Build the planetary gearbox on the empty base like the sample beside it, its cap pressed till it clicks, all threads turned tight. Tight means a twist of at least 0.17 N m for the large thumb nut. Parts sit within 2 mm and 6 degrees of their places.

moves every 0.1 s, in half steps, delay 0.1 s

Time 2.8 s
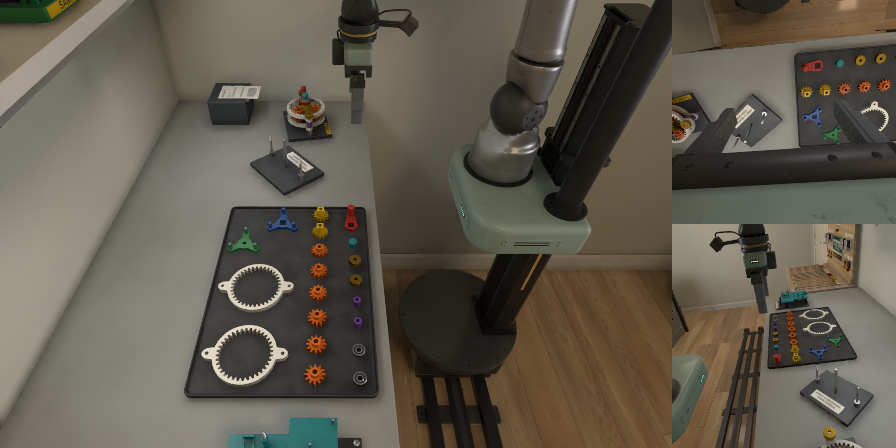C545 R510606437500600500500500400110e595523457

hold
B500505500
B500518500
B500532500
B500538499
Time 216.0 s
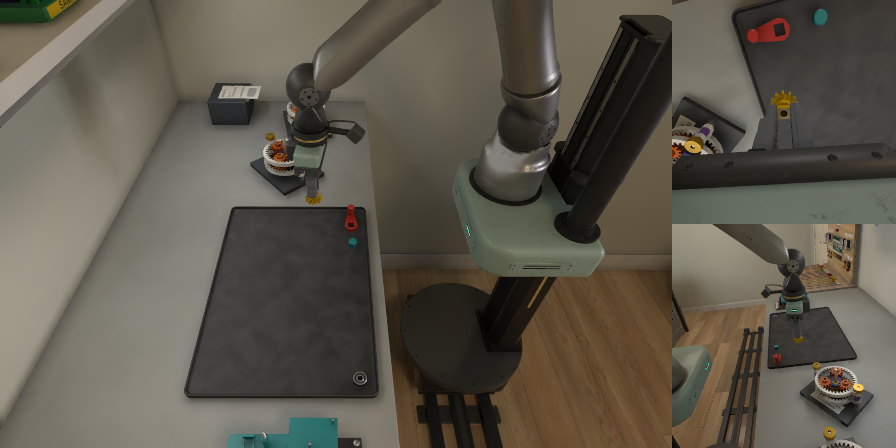C545 R487643423500600500480500402013e561533426

R465468585500538500500
R465472583500538500500
R465474585500536500500
R467480585502536500500
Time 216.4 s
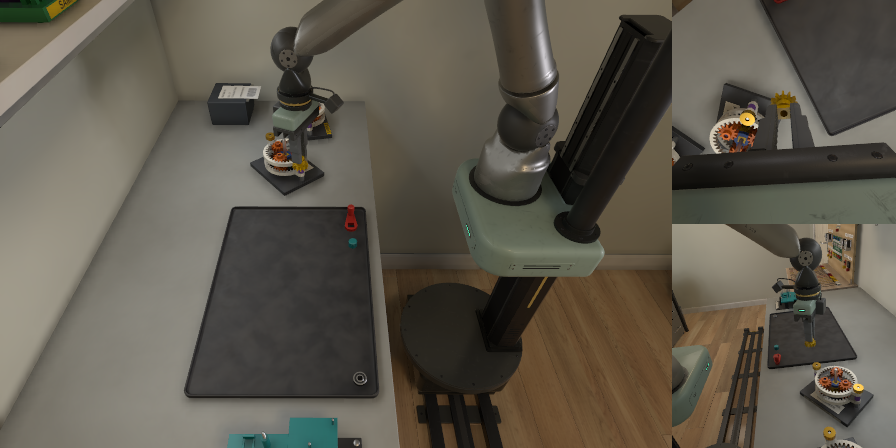C545 R479636442500600499453499412013e558534430

R465486585502536500500
R465490583500536500500
R469498579500534500500
R474504567500528500500
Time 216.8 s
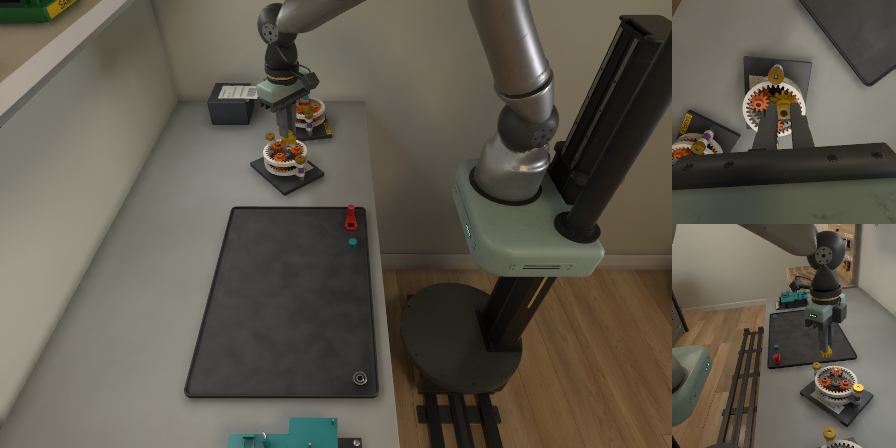C545 R472634460500600500430500428013e550538434

R480510543500520500500
R491522518
R498522504
R500512500
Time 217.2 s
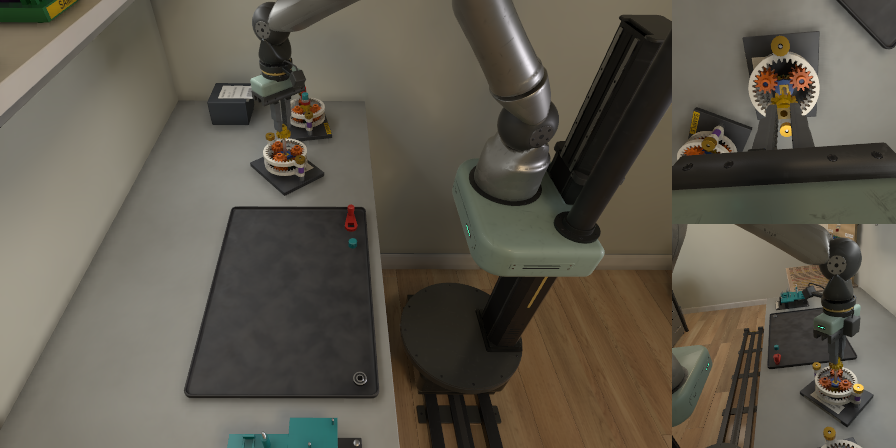C545 R469637466500600500424500435013e545541436

hold
hold
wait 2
R500502498
R500504498
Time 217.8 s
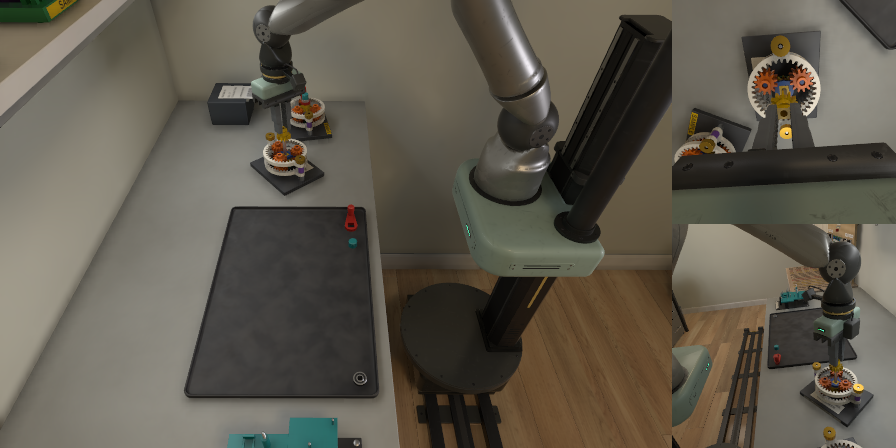C545 R469638466500600500424500435013e545541436

R500508500
R500510500
R500510500
R500510500
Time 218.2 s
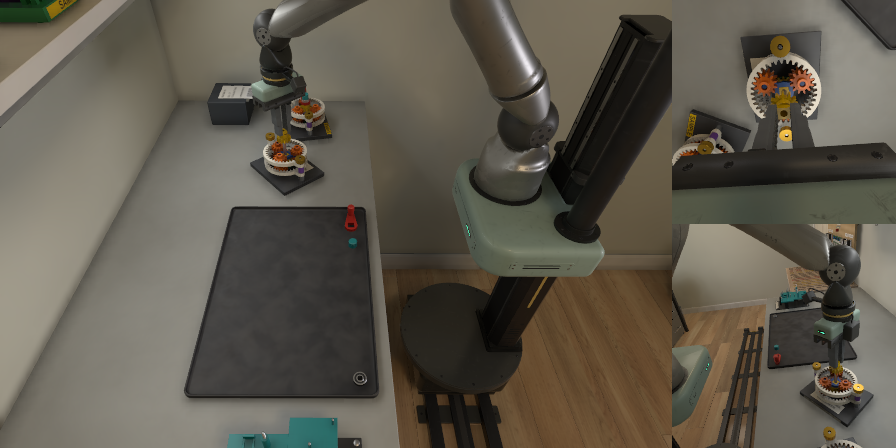C545 R469640466500600500424500435013e544541436

R500512500
R500512500
R500510500
R500510500
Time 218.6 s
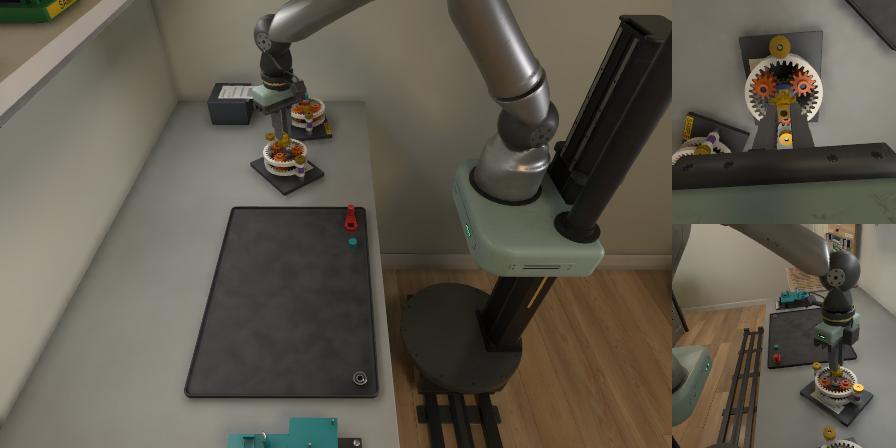C545 R469642466500600500424500435013e543542436

R500510500
R500510500
R500510500
R500510500
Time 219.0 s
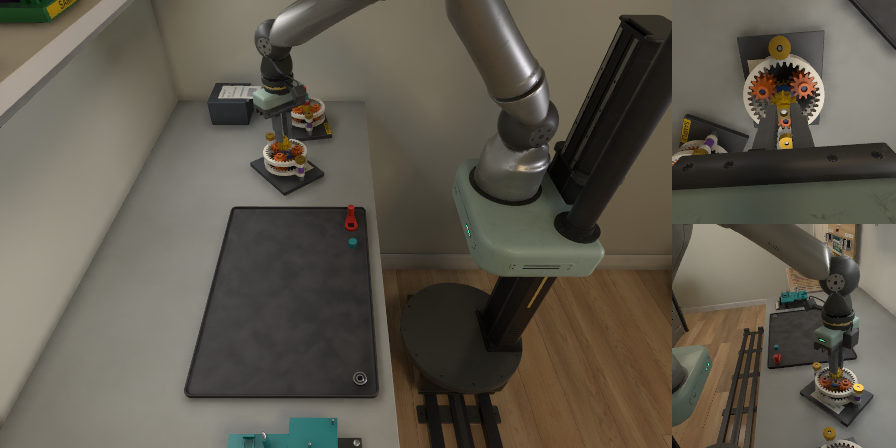C545 R469645466500600500424500435013e542543436

R500508500
R500510500
R500510500
R500510500
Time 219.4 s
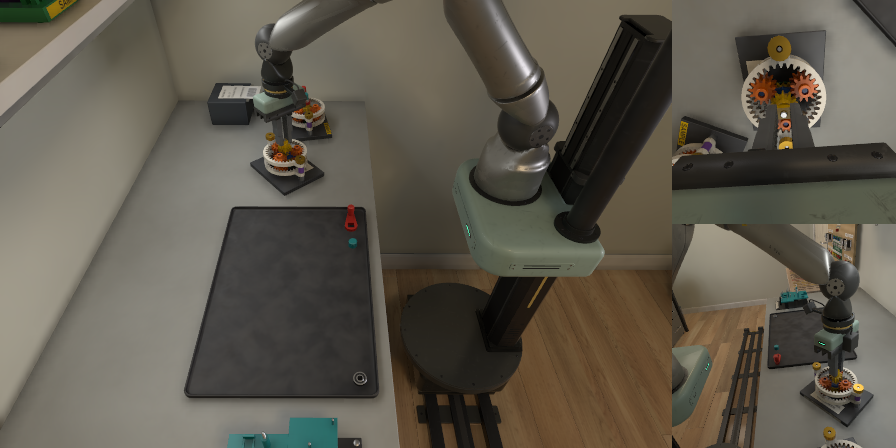C545 R469647466500600500424500435013e541543436

R500510500
R500510500
R500510500
R500508498
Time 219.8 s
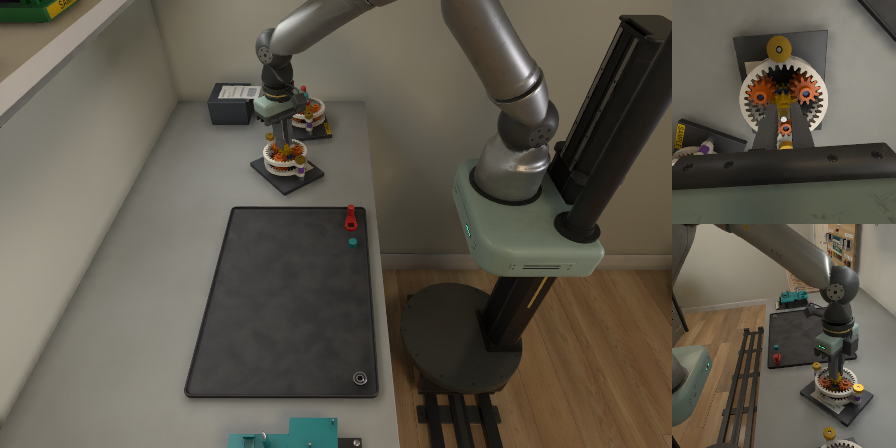C545 R469649466500600500424500435013e541544436

hold
hold
hold
R500500500500504502500
R500500500500506502510
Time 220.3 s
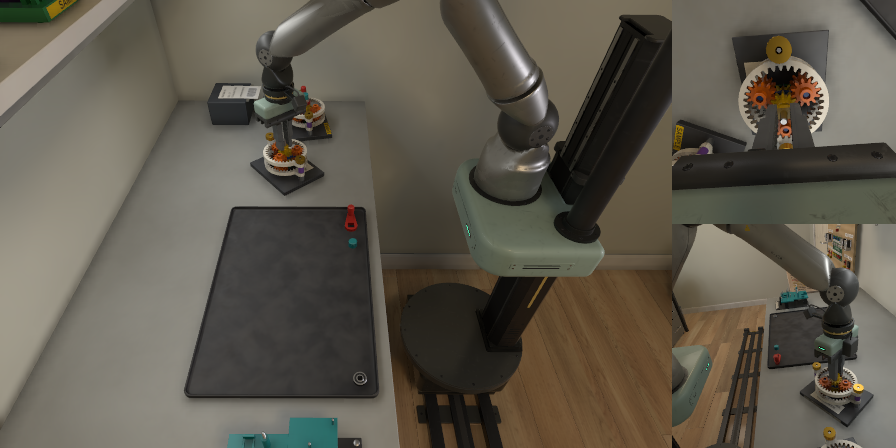C545 R469650466500600500424500435013e541544436

R500500500500504500508
hold
hold
R500496500
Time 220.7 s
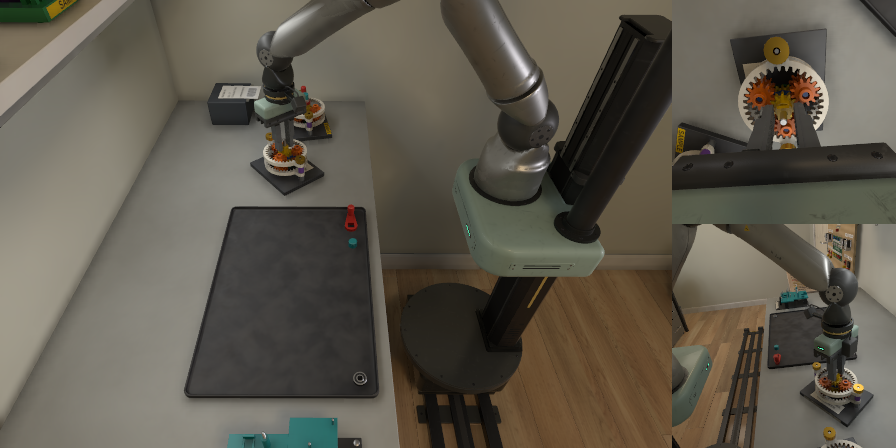C545 R469650466500600500422500437021e541544435

R500484500
R502468498
R506456492500502500500
R513454484500506500507
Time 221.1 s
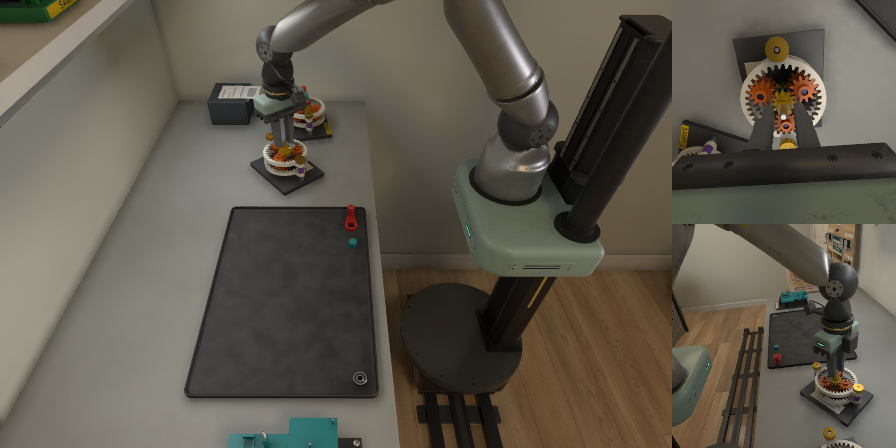C545 R470645466500600500422500437021e544541435

R531470461500514500500
R548492440500524500512
R557504428500528500500e549474466
R559508426500528498500e549478466
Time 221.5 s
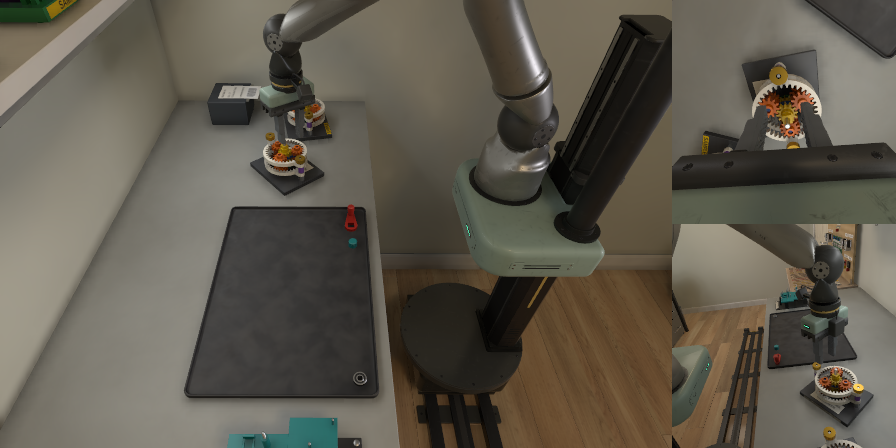C545 R478640456499600500414499448037e554535430

R559514424500528498500
R559520426500530500500
R559524426500530500500
R559526426500528500500
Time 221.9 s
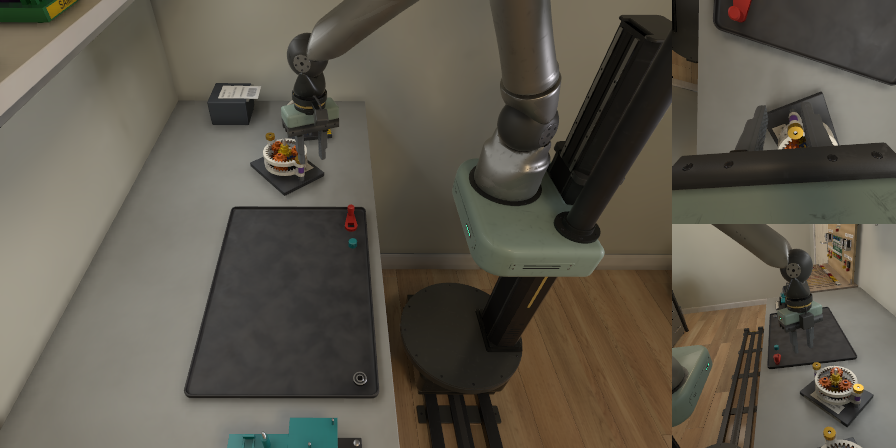C545 R491643439500600500405500469037e564532424

R557530426498528500500
R557530428498528500500
R554534432500526498500
R548536440500524498500
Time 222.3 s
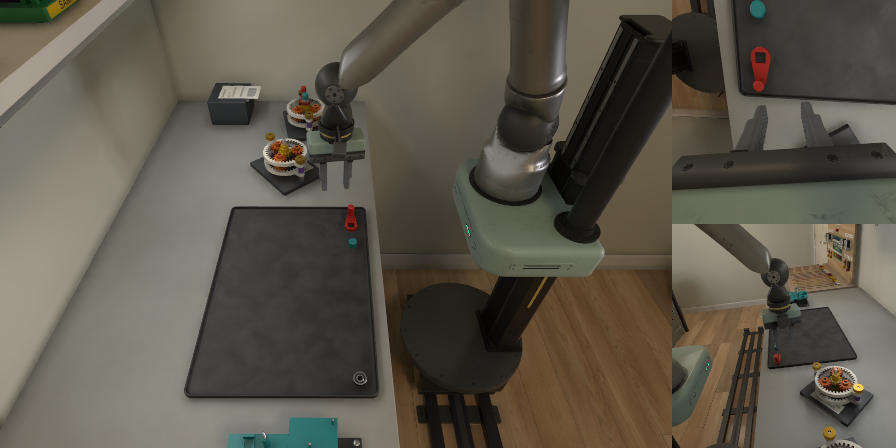C545 R503650422500600500400500490037e571530420

R531536459500516500500
R515530481500508500500
R504518494
hold
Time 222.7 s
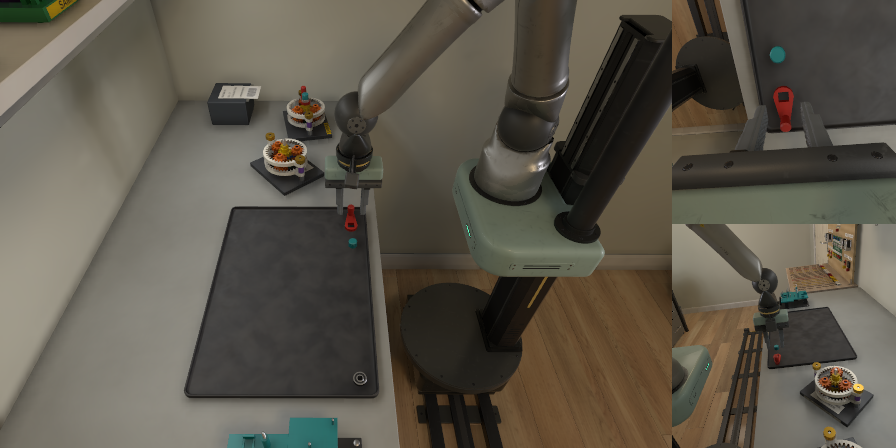C545 R509657415500600501400500501037e570532416

hold
R500500500
R500502500500500500497
R500510500
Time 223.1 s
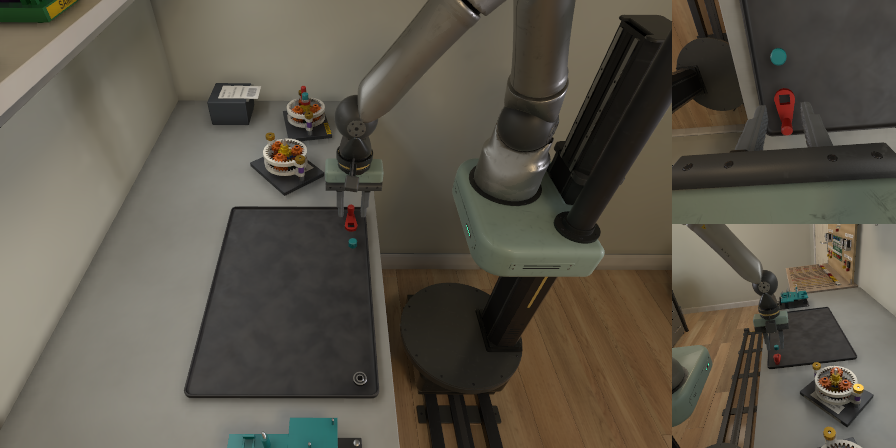C545 R509658415500600500400500501034e570532416

R498520500
R498532500500498500500
R500538500
R500532502
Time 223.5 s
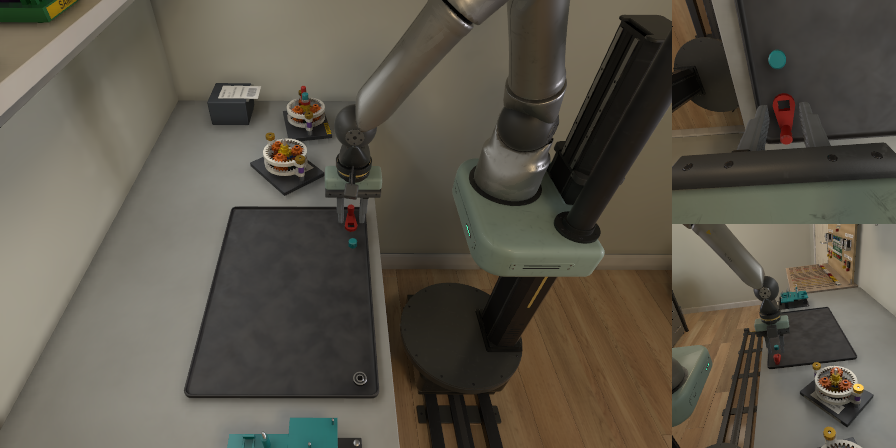C545 R509664415500600500400500500034e565534413

R500522500
R502512500
hold
R500500500
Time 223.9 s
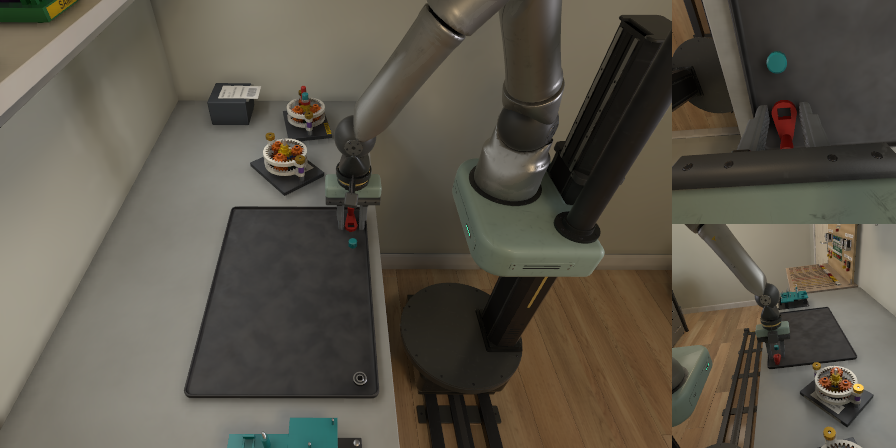C545 R509667415500600500400500500034e563536412

R500500500500500500482
hold
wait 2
R500498500
R500484500
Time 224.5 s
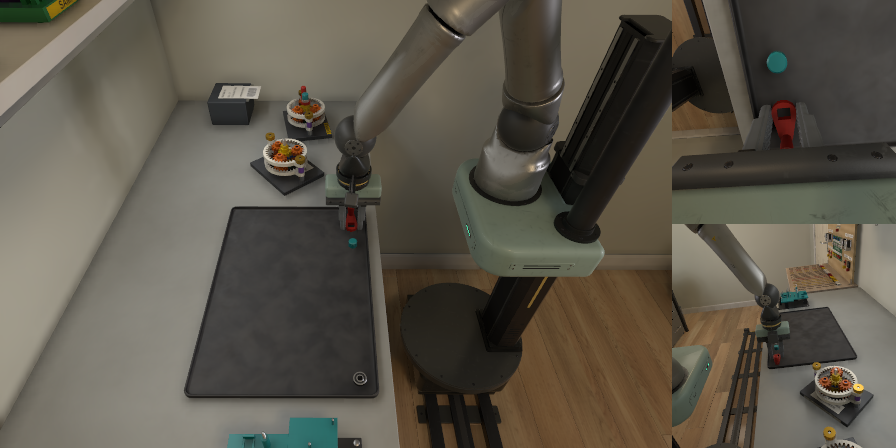C545 R509667415500600500400500500026e563536412

R498466500
R496442506500498500500
R488426514500494500500
R471434537500486500500
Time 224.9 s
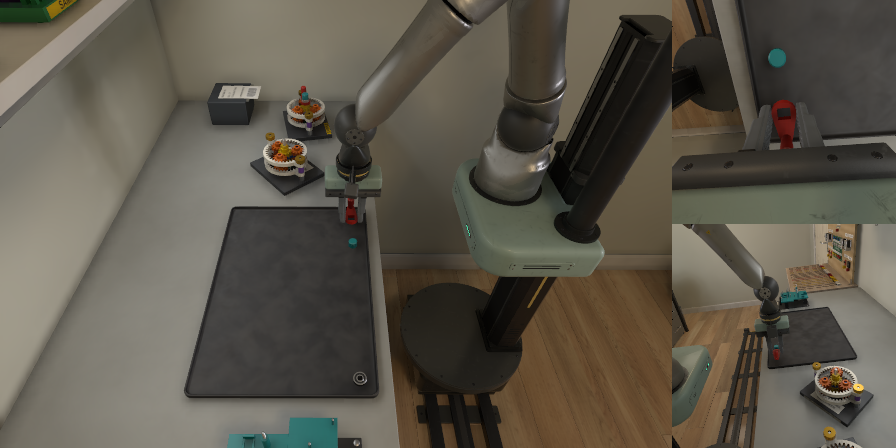C545 R508657416500600500400500499026e571531418

R456450558500478500500
R446460568500474500500
R443462570500472500500
R443464572500472500500
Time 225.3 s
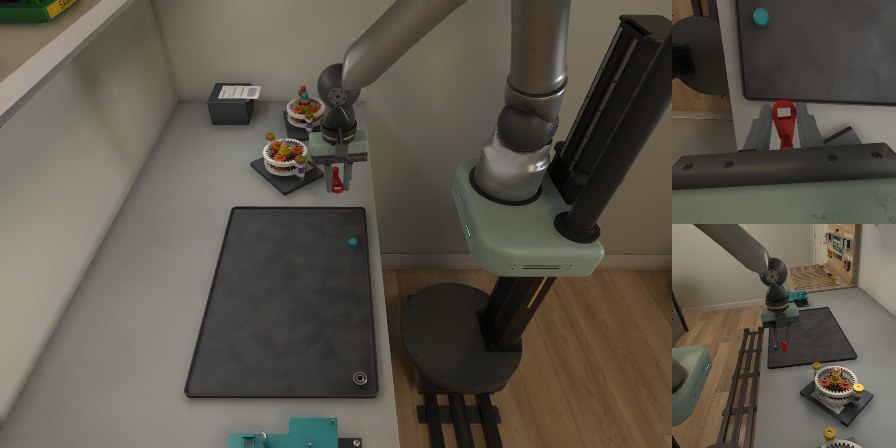C545 R499646429500600500402500481026e568530424

R443466574500472500500
R441470574502472500500
R439476574502472500500
R439484576500470500500
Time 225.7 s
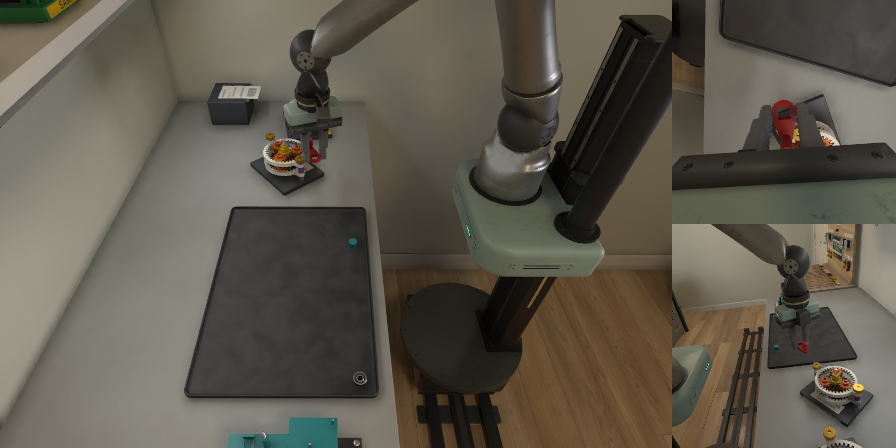C545 R486639445500600500408500460026e559533428

R441490576500470500500e445526518
R443496572500472502500e447528520
R450504564500474502500
R466526545500484500500
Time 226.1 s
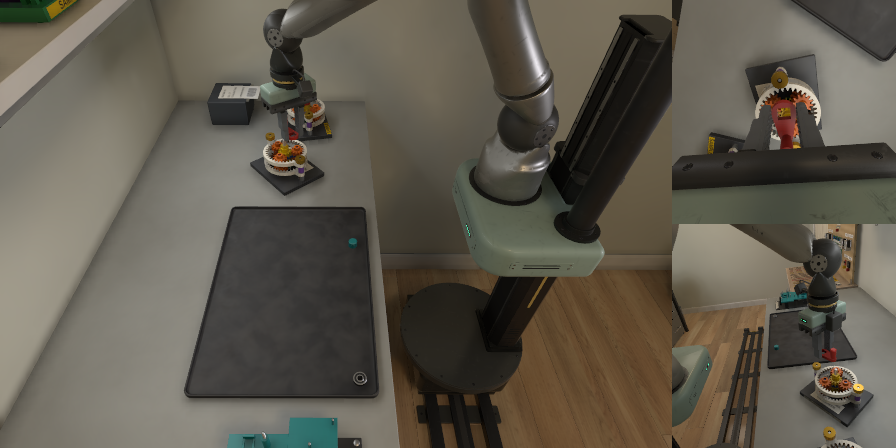C545 R473637462500600500419500441026e547539434

R483546519500492500500
R494546506
R500536502
R500518500
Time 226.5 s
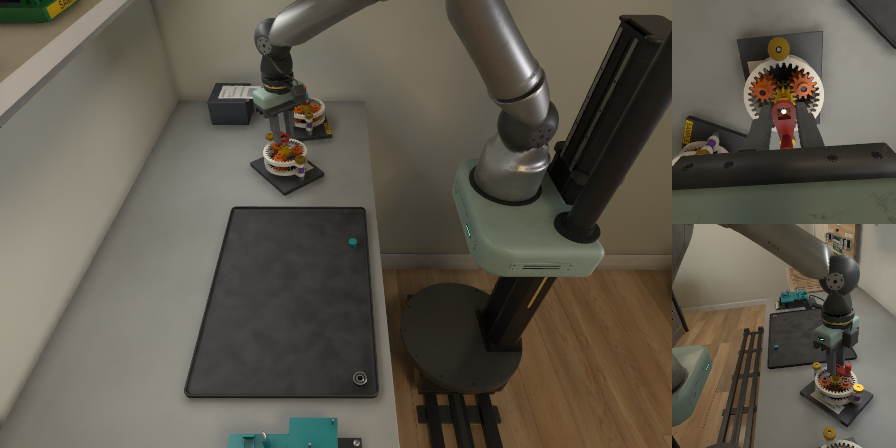C545 R469646466500600500423500436026e542543435

R500506498
hold
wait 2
R500500500
R500504500
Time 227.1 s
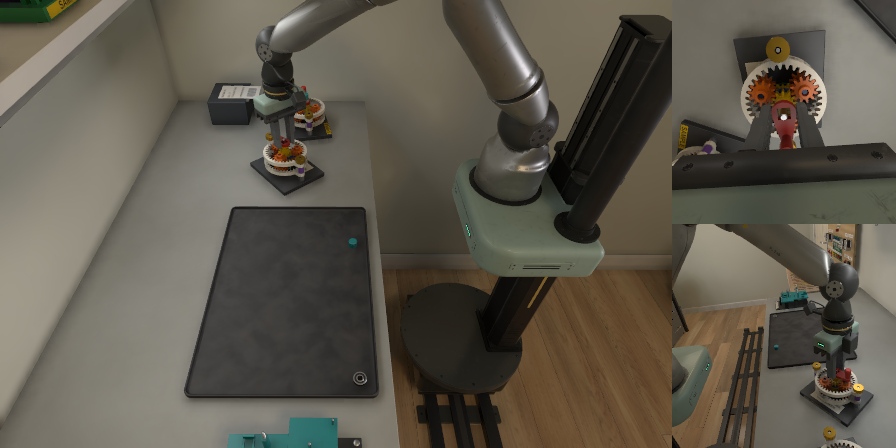C545 R469647466500600500423500436026e541544435

R500506500500498500500
R500508500
R500508500
R500508500
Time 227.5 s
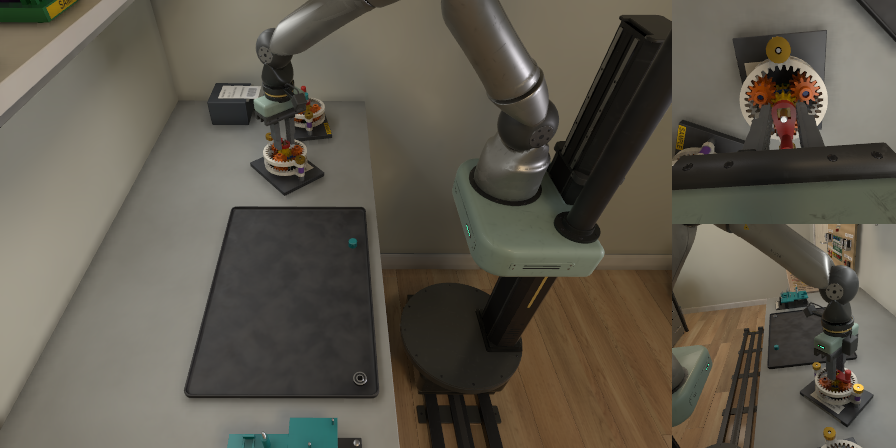C545 R469649466500600500424500436026e541544435

hold
hold
hold
R500500500500500500510
R500500500500500500507
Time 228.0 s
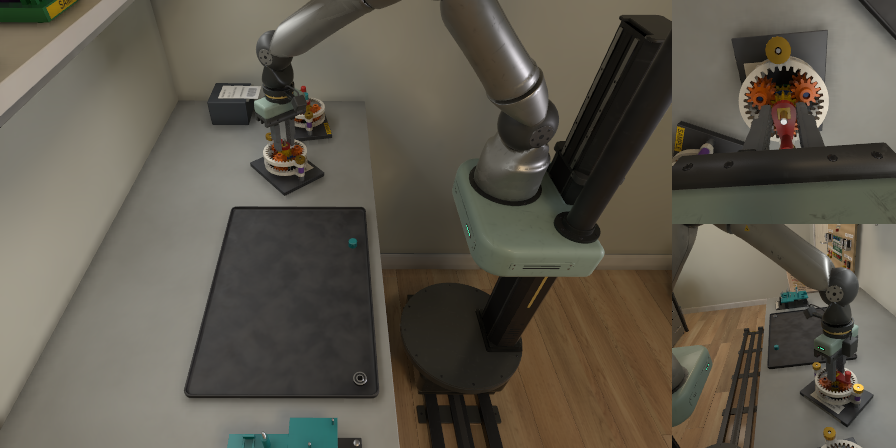C545 R469649466500600500424500436029e540544435

hold
hold
R500490500
R500472500
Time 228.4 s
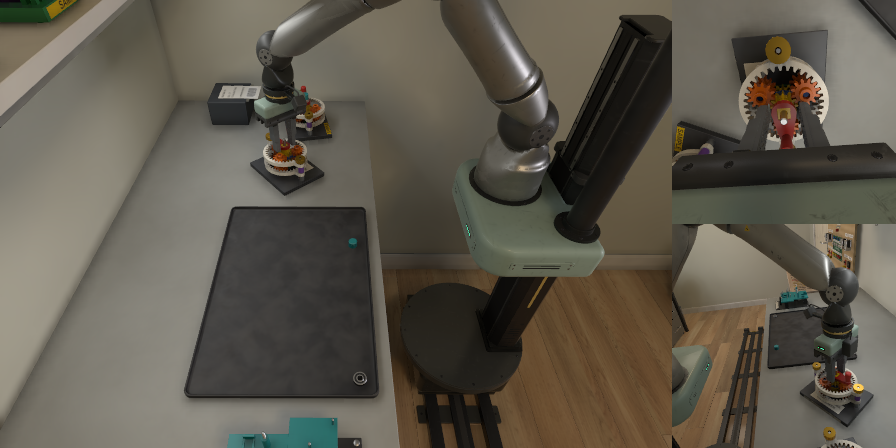C545 R469649466500600500424500436033e541544435

R502454496500500500497
R502444488
R509452466
R520476437
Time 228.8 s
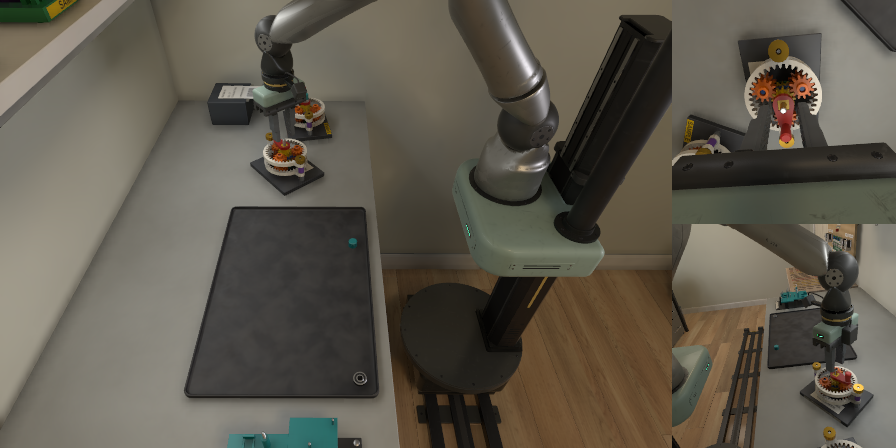C545 R470639464500600500424500436030e547540434

R527496411
R530504401
R530508399
R530510399
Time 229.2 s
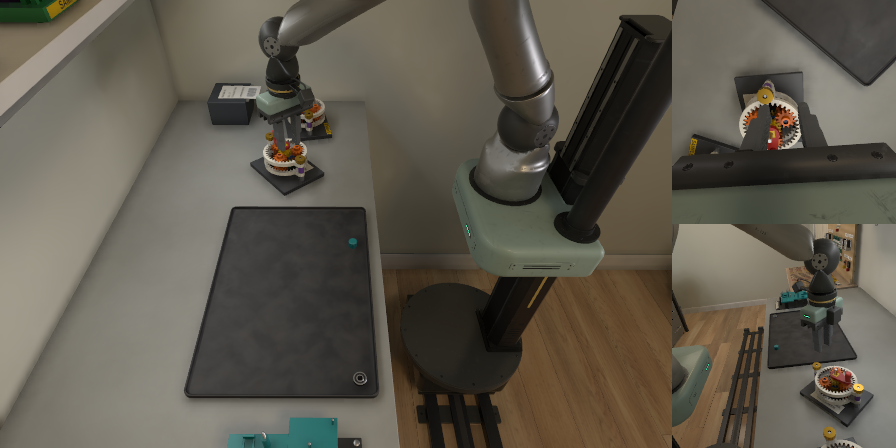C545 R476638444500600500424500436030e555536427

R532514399500500500500
R532514397e525494463
R530516397e521498461
R530518399
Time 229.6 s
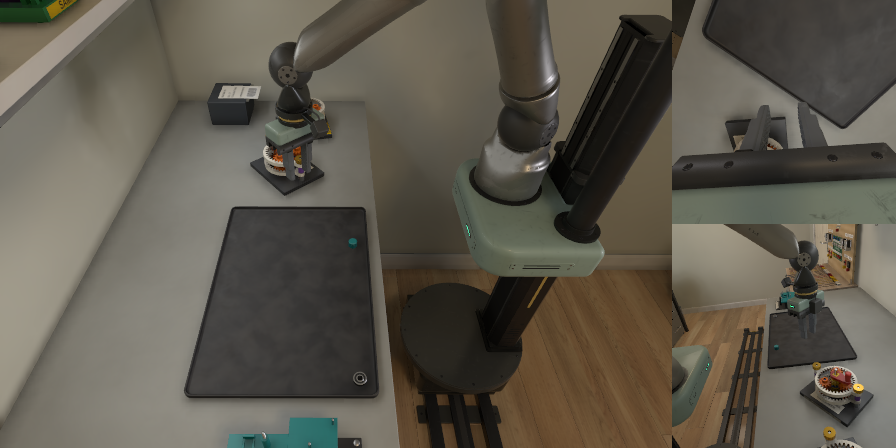C545 R483641421500600500424500436030e560535419

R530516401
R532516399
R532518399
R530516399
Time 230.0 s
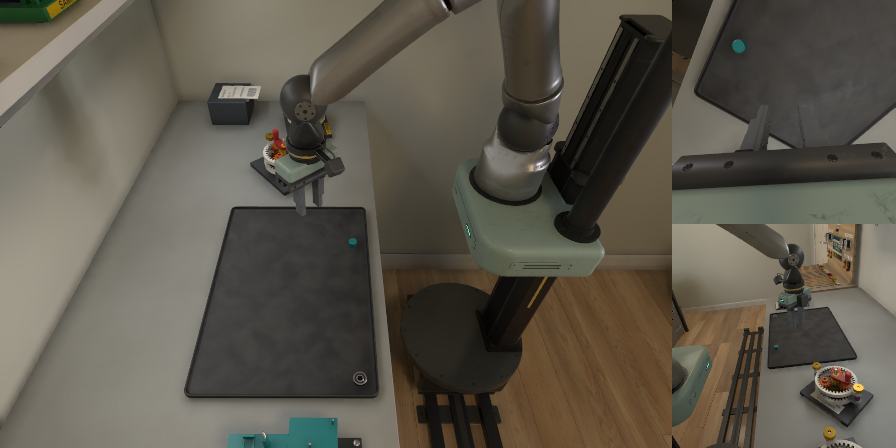C545 R489645399500600500424500436030e563536411

R530516399
R530516401
R530516399
R530516399
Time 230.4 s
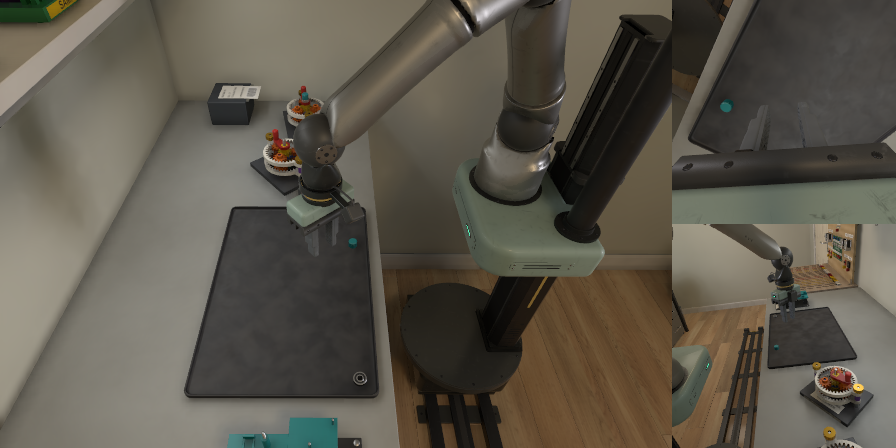C545 R496648376500600500424500436030e566539402

R530516399
R532516399
R532516399
R530516399e514532446
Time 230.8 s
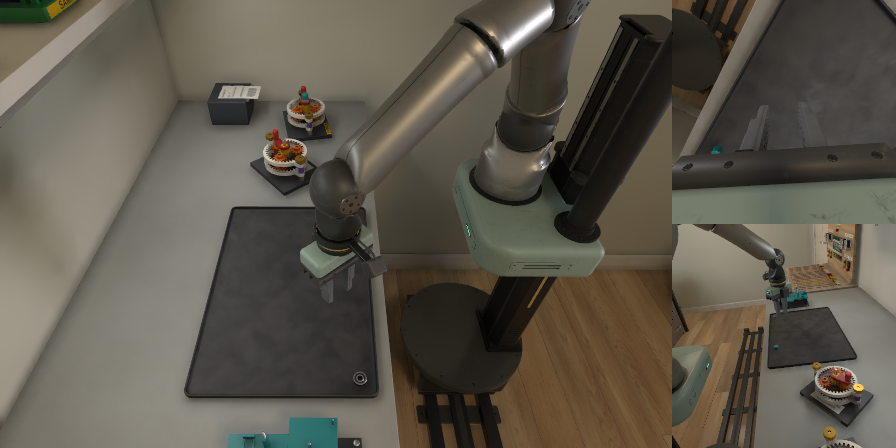C545 R503652353500600500424500436030e567544391

R530520401
R529522403
R523526423
R514532454
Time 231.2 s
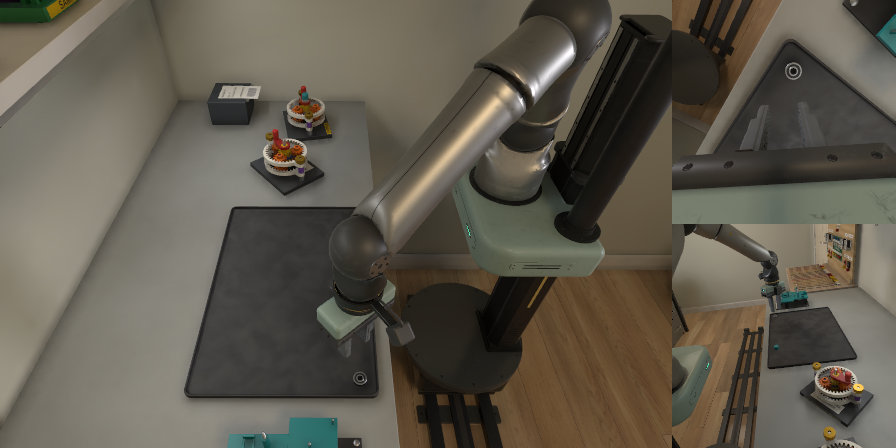C545 R509656331500600500424500436030e569553380

R505526480
hold
R500502500
hold
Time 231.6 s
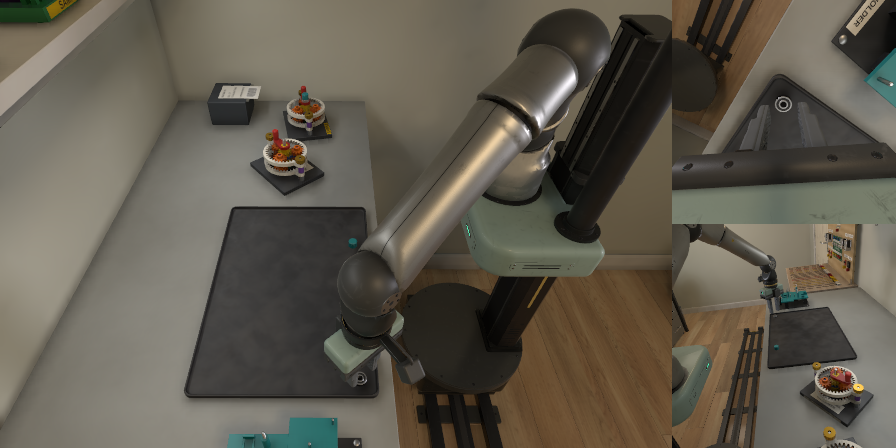C545 R510661327500600500424500436030e569555378

hold
R500512502500500500497
R500524502
R500528500
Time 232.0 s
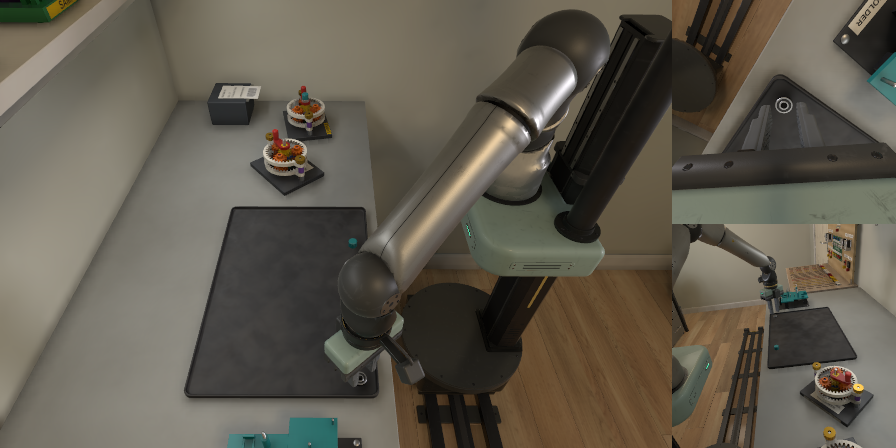C545 R510663327500600500424500436027e568556377

R500526500
R500516500
hold
hold
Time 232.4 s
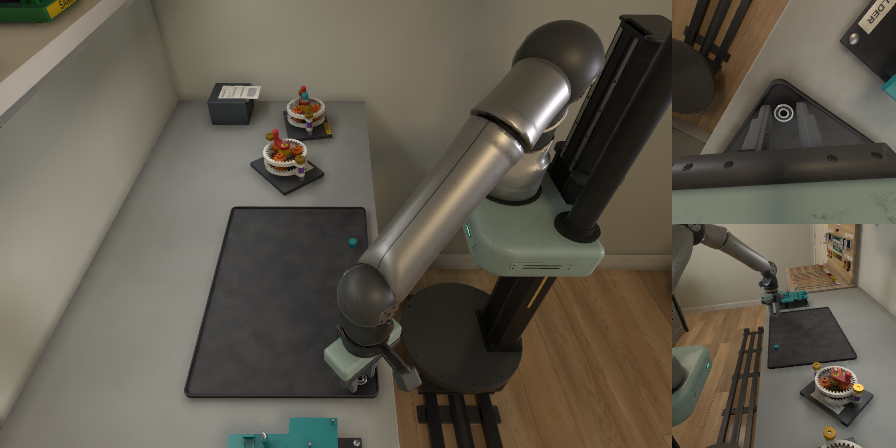C545 R510667327500600500424500436027e567558376

R500500500500500500483
hold
hold
hold
R500496500
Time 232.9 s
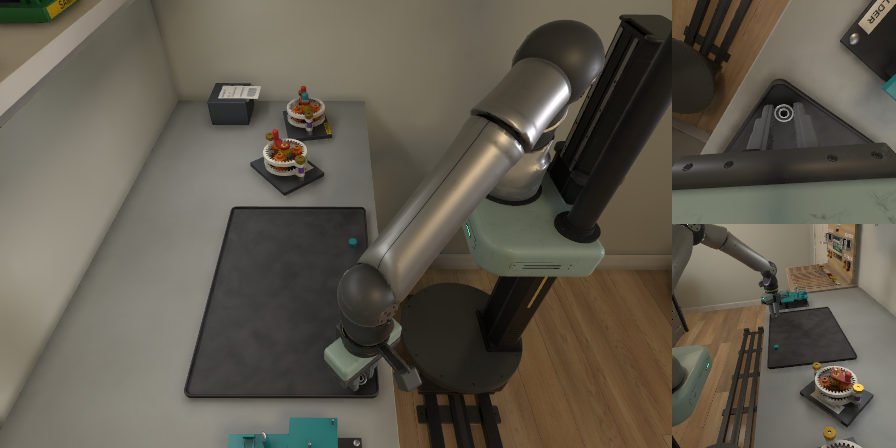C545 R510667327500600500424500436021e567558376

R500480500
R500462504
R493448522
R486446546
